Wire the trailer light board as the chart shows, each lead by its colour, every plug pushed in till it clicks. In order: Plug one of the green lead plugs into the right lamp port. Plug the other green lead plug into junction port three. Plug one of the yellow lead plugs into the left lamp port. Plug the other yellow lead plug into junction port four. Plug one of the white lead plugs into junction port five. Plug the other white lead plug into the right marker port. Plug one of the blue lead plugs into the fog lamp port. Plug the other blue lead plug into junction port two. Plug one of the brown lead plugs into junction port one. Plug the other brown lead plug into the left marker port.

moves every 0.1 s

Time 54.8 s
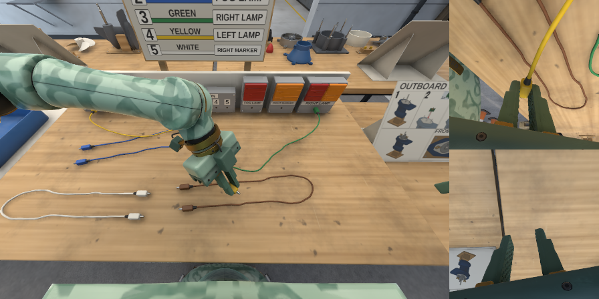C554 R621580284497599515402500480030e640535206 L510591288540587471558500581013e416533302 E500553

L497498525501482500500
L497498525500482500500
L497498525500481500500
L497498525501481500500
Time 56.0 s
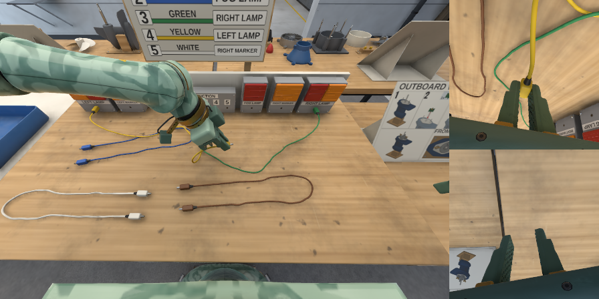C554 R621581284497599515402500480030e640535207 L506590320549587510480500598013e410525298 E500553

L496497525501482500500
L496497524501482500500
L495497525500481500500
L495498524500481500500
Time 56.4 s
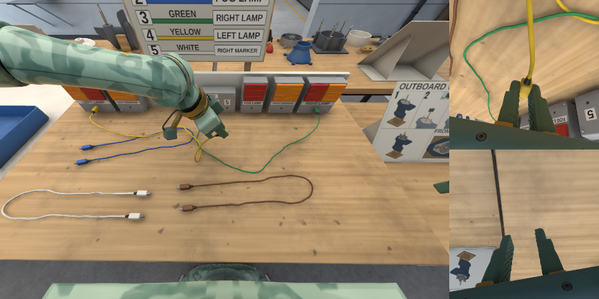C554 R621581284497599515402500480030e640535207 L504589330544587522454501589013e412522298 E500553

L495498525501481500500
L495497524501481500500
L495497524500482500500
L495497524500482500500e513490502
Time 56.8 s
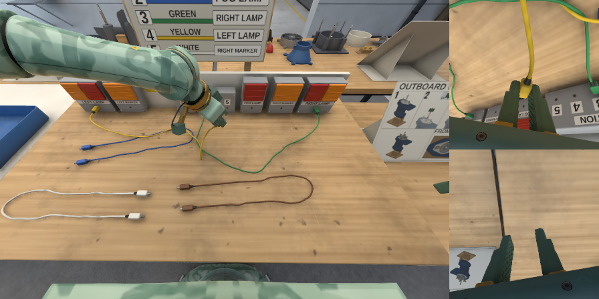C554 R621581284497599515402500480030e640535207 L502588341537587533432500574013e416519299 E500553

L495497524500481500500
L495497523501481500500
L495498523501481500500
L494497524501482500500
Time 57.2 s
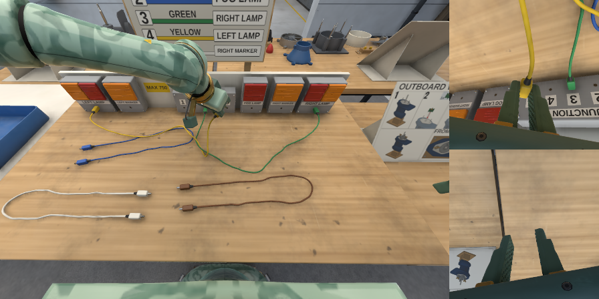C554 R621581285497599515402500480030e640535207 L501588350528587542417500555013e422516300 E500553

L495499523500482500500
L495502520500482500500
L495507517501483500500
L496511515501484500500
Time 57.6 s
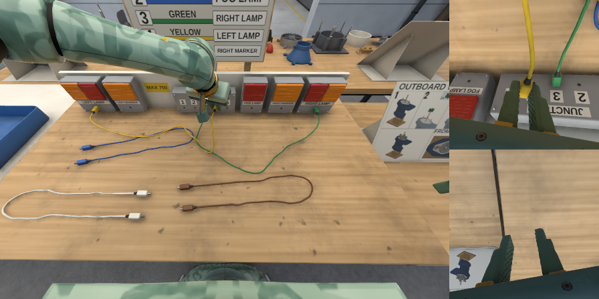C554 R621581285497599515402500480030e640535207 L498590359515587548404500529013e429516302 E500553

L497514512500486500500
L498517510500487500500
L498520508500487500500
L498520507501488500500
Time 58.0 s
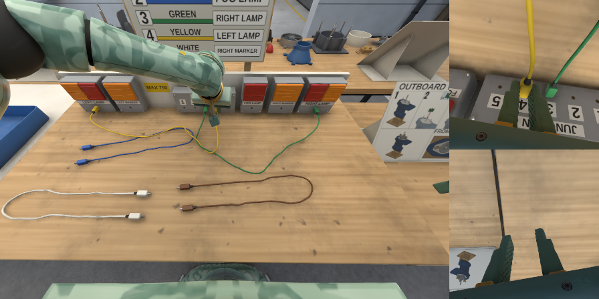C554 R621581285497599515402500480030e640535207 L498596363506587549401500512013e436519304 E500553

L498517505501490500500
L499513503500493500500e511505502
L499507501500496500500
hold
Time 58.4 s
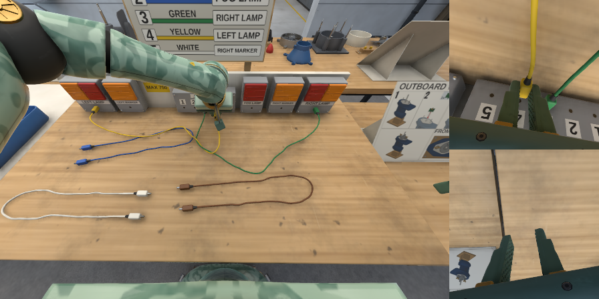C554 R621581284497599515402500480030e640535207 L497602365500587550400500500013e440522305 E500553

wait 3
L500500500
hold
L500500501
L500501504499500500500
L500501507498500500500
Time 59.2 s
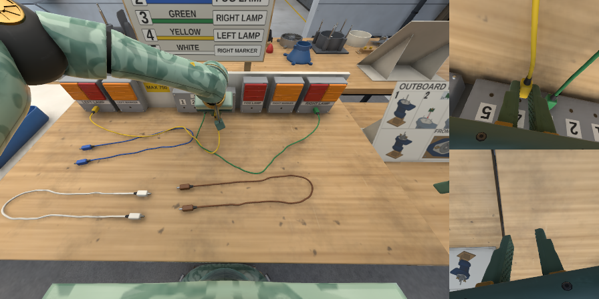C554 R621581284497599515402500480030e640535207 L497602366500587549400500501013e440522305 E500553

L500500508
L500499507
L500499507
L500500507
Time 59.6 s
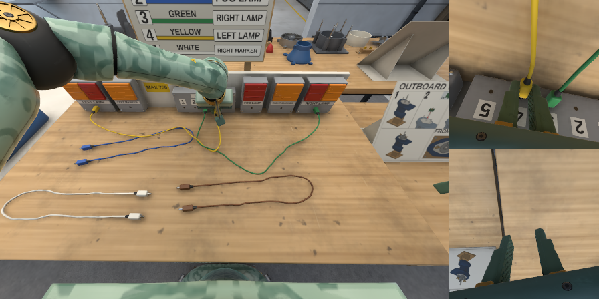C554 R621581284497599515402500480030e640535207 L497602369500588548400500500013e442524306 E500553

L500500506
L500499506
L500499507
L500500509
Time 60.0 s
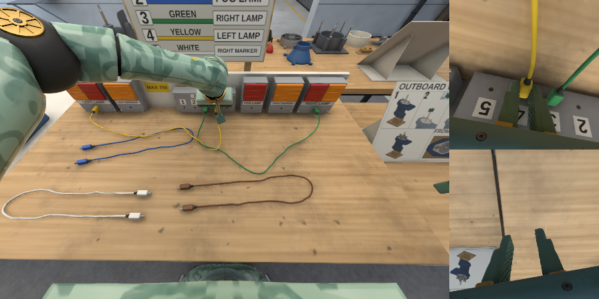C553 R621581285497599515402500480030e640535207 L497603371500588547400500500013e442526306 E500553

L500500511
L500500511
hold
L500500505
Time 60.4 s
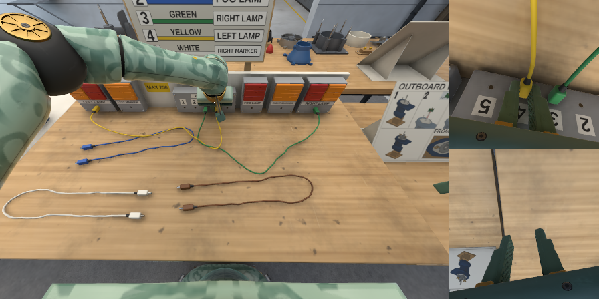C553 R621581285497599515402500480030e640535207 L497603372500588547400500501013e443527307 E500553

L500500501
L500500498
hold
hold
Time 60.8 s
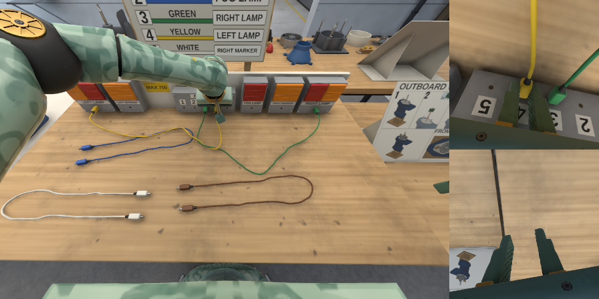C554 R621581284497599515402500480030e640535206 L497603372500587549400500500013e442526306 E500553

hold
L500499499500500500517
hold
hold
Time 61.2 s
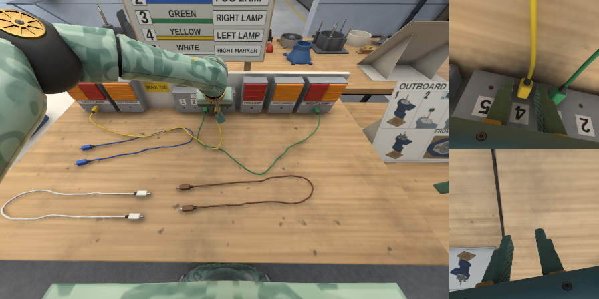C554 R621581284497599515402500480030e640535207 L497603372500587549400500500030e442526306 E500553

L500499499
L500495497500502500500
L500486492500504500500
L496477484500508500500
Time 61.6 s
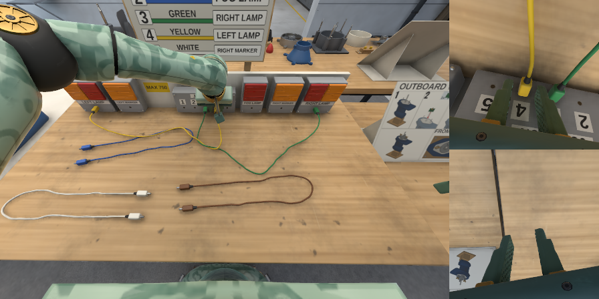C554 R621581284497599515402500480030e640535206 L497600370502587549400500503030e441524305 E500553

L489472476500513500500e468473490
L479475471500516500500e454476486
L468484468499518500500e444486483
L461492468499519500500e440495480
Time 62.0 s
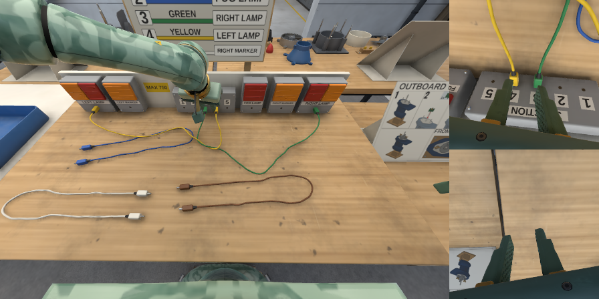C554 R621581284497599515402500480030e639535207 L489591359512587548403500525030e423515300 E500553

L457498468499519500500
L455501468499519500500
L454501467499519500500
L454501467500519500500
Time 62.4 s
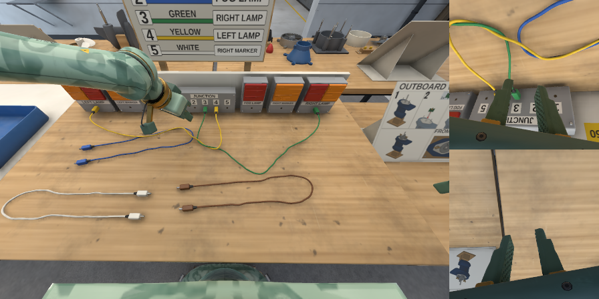C554 R621581284497599515402500480030e640535207 L471590346525587542413500550030e398518288 E500553

L454501467500519500500
L454502467499519501500
L455501467499519501500
L454501467499520500500
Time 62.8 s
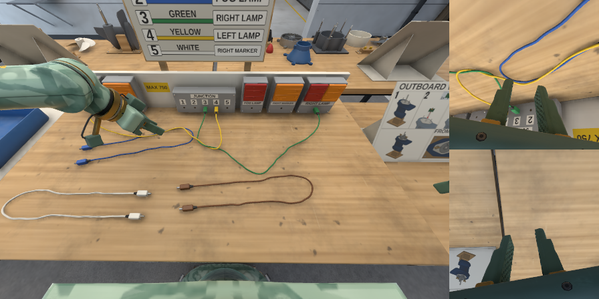C554 R621581284497599515402500480030e640535207 L452590333535587535430500571030e378525269 E500553

L454501467499520500500
L454502467499519500500
L454502466499519500500
L453501466500519500500
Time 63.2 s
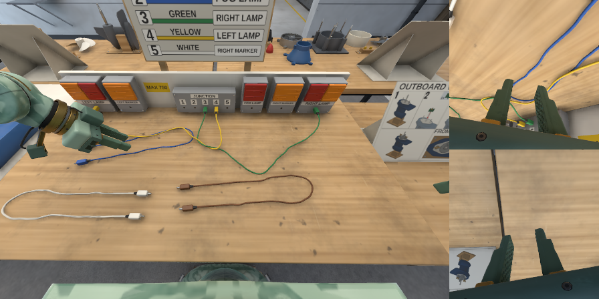C554 R621581284497599515402500480030e640535207 L433590319544587524452500588030e368535247 E500553

L453501466500520500500
L453501467499520500500
L453502467499520501500
L455501468499518501500e501515473
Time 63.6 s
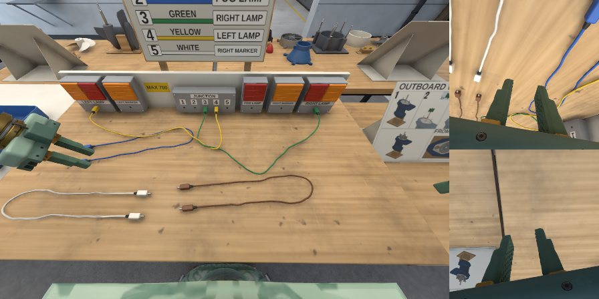C554 R621581284497599515402500480030e640535207 L414590306549587512478499598030e366543230 E500553

L457501469499517500500e502516478
L465501475499515500500e501510485
L474501481499511500500
L484501488499507501500
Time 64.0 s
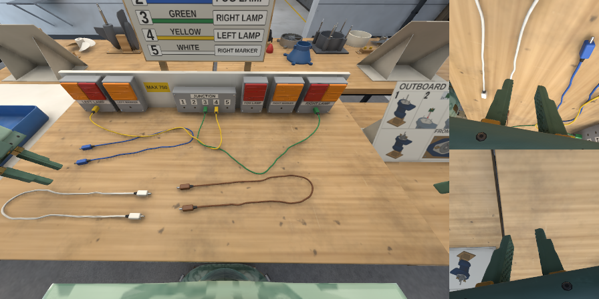C554 R621581284497599515402500480030e640535207 L400590295550586501498499600030e366547222 E500553

hold
hold
hold
B500497500
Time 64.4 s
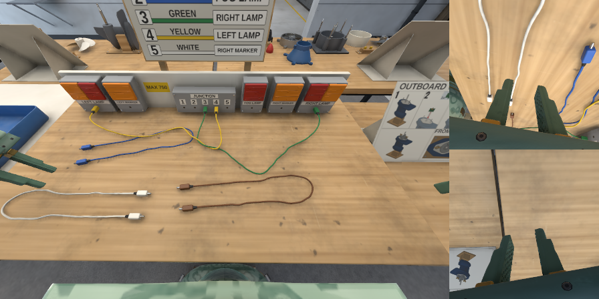C554 R621581284497599515402500480030e640535207 L398590294550587499501500600030e366547222 E500553

B500488500
B499477500
B498466500
B497457500
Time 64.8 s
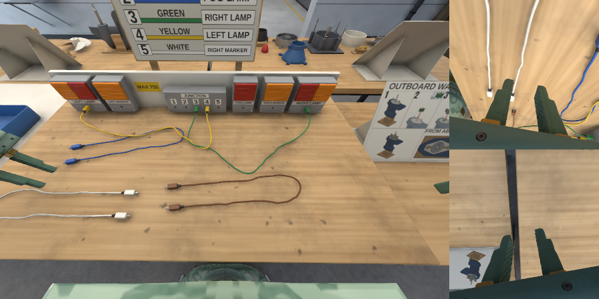C554 R621581284497599515402500480030e638535207 L398590294550587499501500600030e364547222 E500553

B497451500
B497450499
B497452499
B498457500
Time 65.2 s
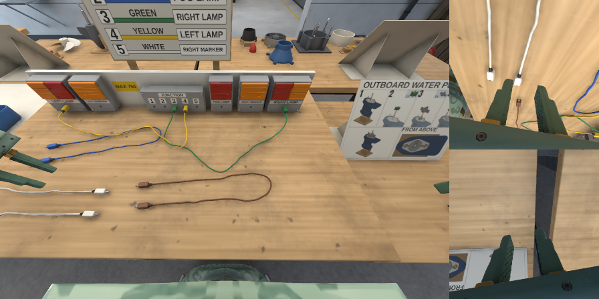C554 R621581284497599515402500480030e639535207 L398590294549587499501500600030e366547222 E500553

B498465500
B498476500
B499488500
hold
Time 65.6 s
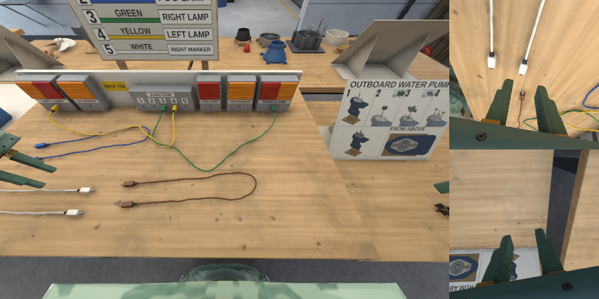C554 R621581284497599515402500480030e639535207 L397590294549587499501500600030e366547222 E500553

hold
hold
hold
hold
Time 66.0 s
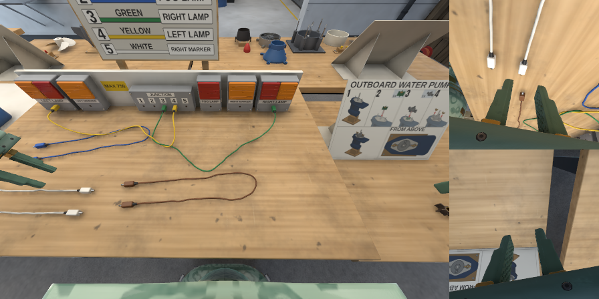C554 R621581284497599515402500480030e640535207 L398590294550587499501500600030e366547222 E500553

hold
L505508499
L511516498
L515523498
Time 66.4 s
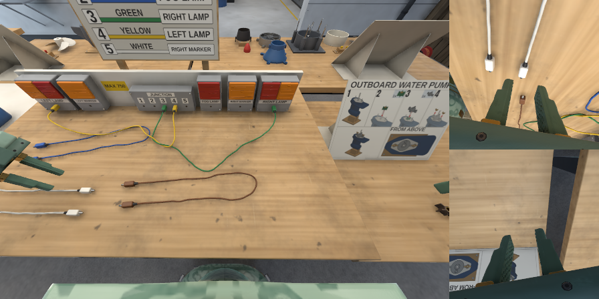C554 R621581284497599515402500480030e640535207 L401595294550587499501500600030e366547222 E500553

L516526498
L516525498
L514523499
L512519499
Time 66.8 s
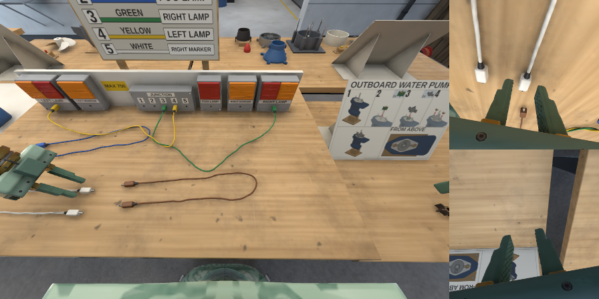C554 R621581284497599515402500480030e640535207 L407605293550587499501500600030e366547223 E500553

L509515500
L504508500
hold
hold
L500499499500500500470
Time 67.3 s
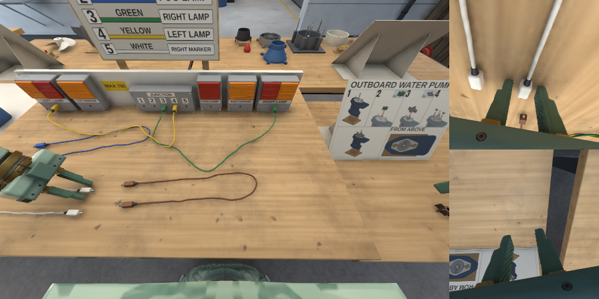C554 R621581284497599515402500480030e640535207 L408608293550587499501500600030e366547224 E500553

hold
hold
hold
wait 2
L503491503500497500500
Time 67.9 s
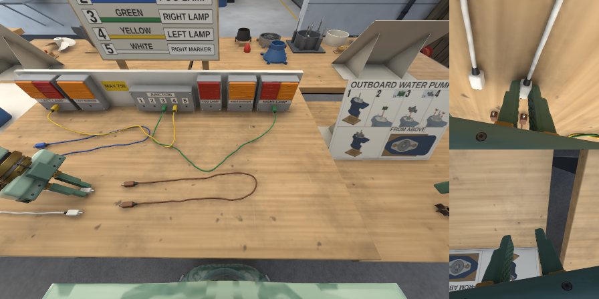C554 R621581284497599515402500480030e640535207 L409608293550587499501500600013e366547224 E500553

L506481507500495500500
L511471513500492500500
L516466519500488500500
L522470525500484500500
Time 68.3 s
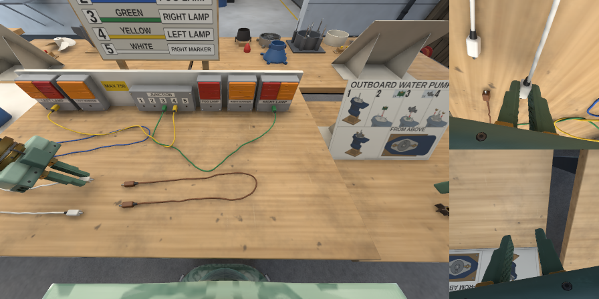C554 R621581284497599515402500480030e640535207 L412600297549587504492500600013e366545226 E500553

L525478529501482499500
L527487532501482499500
L527493532501482500500
L528496533500482500500
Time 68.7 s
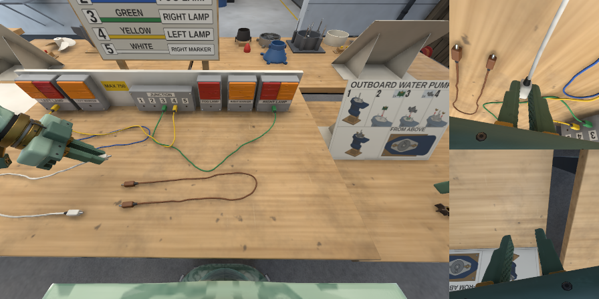C554 R621581284497599515402500480030e640535207 L422592309547587516467500595013e366540237 E500553

L528496532501481500500
L527497532501481500500
L527496532501481499500e510483536
L527496533501481499500
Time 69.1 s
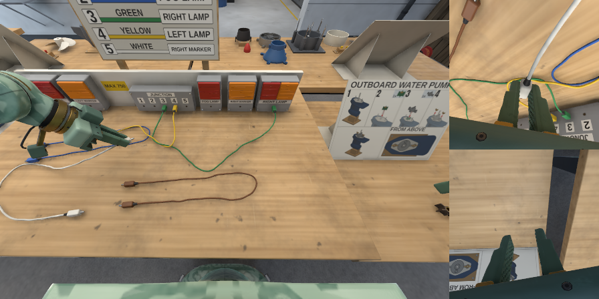C554 R621581284497599515402500480030e640535207 L436590324540587529441501581013e369534252 E500553

L526496533501481500500
L526497532501482500500
L526497532501482500500
L526497532501481500500
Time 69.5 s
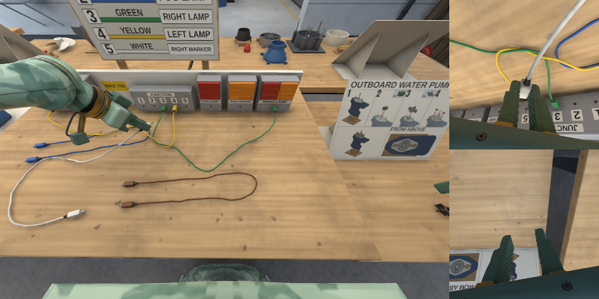C554 R621581284497599515402500480030e640535207 L447589338531587539422500562013e377527268 E500553

L527497532501481500500
L526497532500481500500e535482537
L525497532500482500500
L523499530501482501500
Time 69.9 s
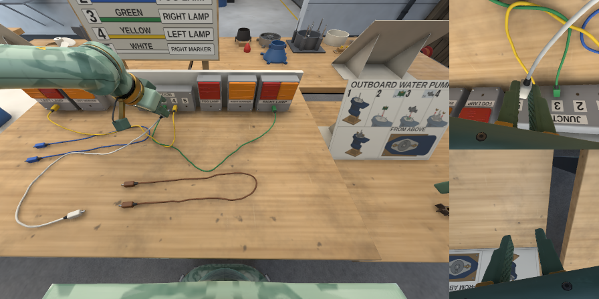C554 R621581284497599515402500480030e640535206 L457588349521587544409501542013e392520284 E500553

L522502528501482501500
L518509525501483500500
L513515522501485500500
L507522519501486500500
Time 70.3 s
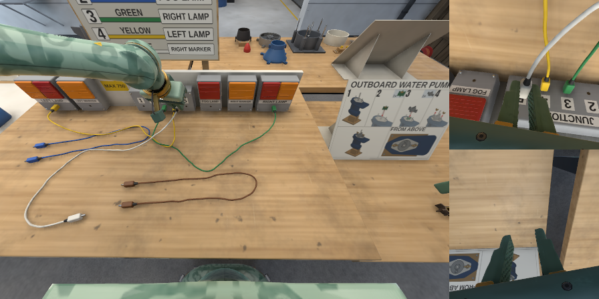C554 R621581284497599515402500480030e640535206 L466591362508587549401500516013e406519294 E500553

L504526515500487500500
L501525511500490501500
L499519507501494501500
L498511503501497500500
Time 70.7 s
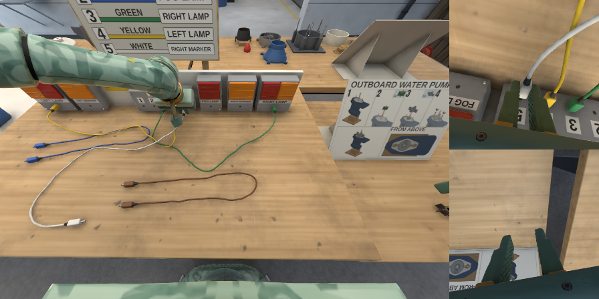C554 R621581284497599515402500480030e639535206 L468601367501587549400500502013e414524299 E500553

hold
hold
hold
hold
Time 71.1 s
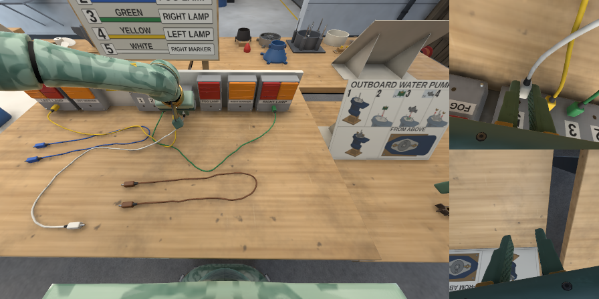C554 R621580284497599515402500480030e640535206 L467602367501587550400500500013e414525300 E500553

hold
hold
hold
hold
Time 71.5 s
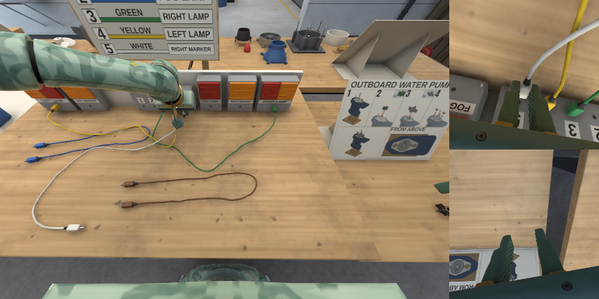C554 R621580284497599515402500480030e640535206 L467602367501587550400500501013e414525300 E500553

hold
hold
hold
hold
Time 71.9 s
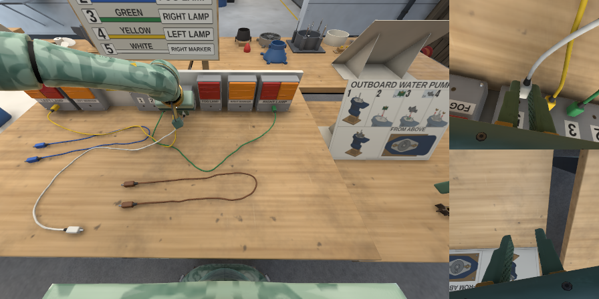C554 R621580284497599515402500480030e640535206 L467602367501587550400500501013e414525300 E500553

hold
hold
hold
hold
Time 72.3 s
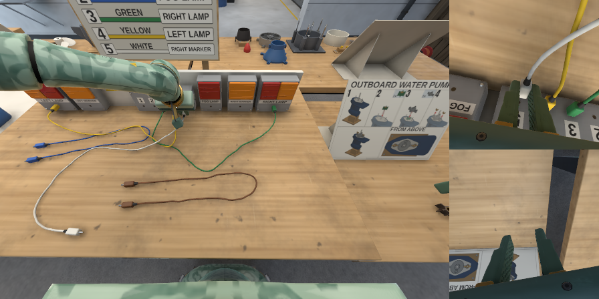C554 R621580284497599515402500480030e640535206 L467602367501587550400500501013e414525300 E500553

hold
hold
hold
hold
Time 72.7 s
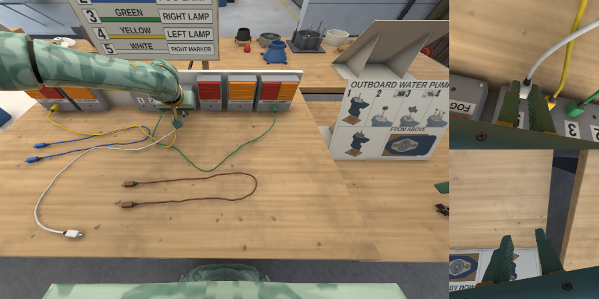C554 R621580284497599515402500480030e640535206 L467602367501587550400500501013e414525300 E500553

hold
hold
hold
hold
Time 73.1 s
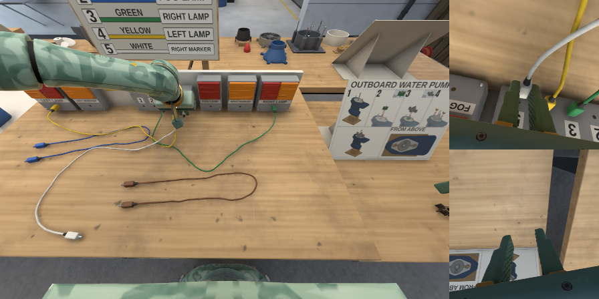C554 R621580284497599515402500480030e640535206 L467602367501587550400500501013e414525300 E500553

hold
hold
hold
hold
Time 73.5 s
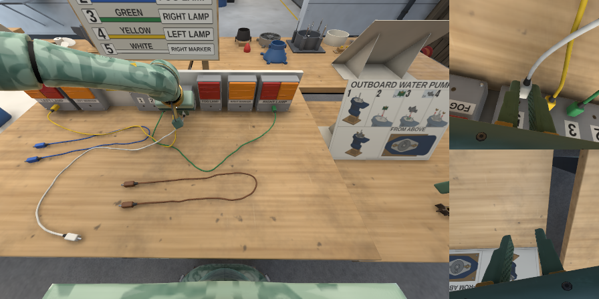C554 R621580284497599515402500480030e640535206 L467602367501587550400500501013e414525300 E500553

hold
hold
hold
hold
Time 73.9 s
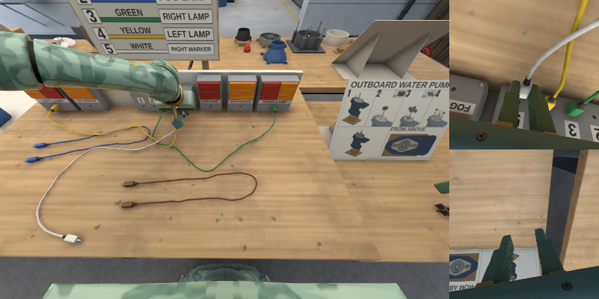C554 R621580284497599515402500480030e640535206 L467602367501587550400500501013e414525300 E500553

hold
hold
hold
hold
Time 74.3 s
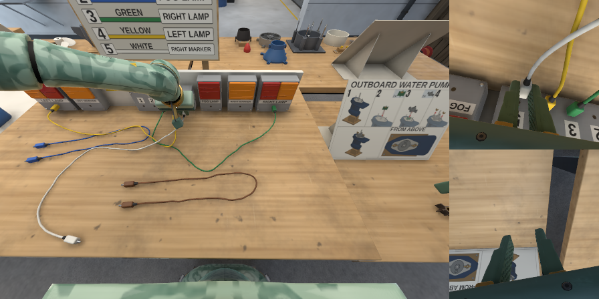C554 R621580284497599515402500480030e640535206 L467602367501587550400500501013e414525300 E500553

hold
hold
hold
hold
